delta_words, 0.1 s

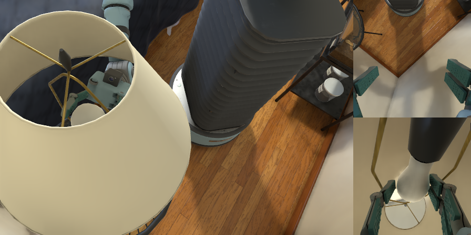R -86 469 187, -15 -61 -78, 95 14 -30, 66. L 592 450 190, 0 100 0, 98 0 20, 120. Camera 1534, 14 91 38, 99 -15 0

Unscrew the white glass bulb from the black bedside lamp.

R right 3 cw 17 L right 1 tipaway 0
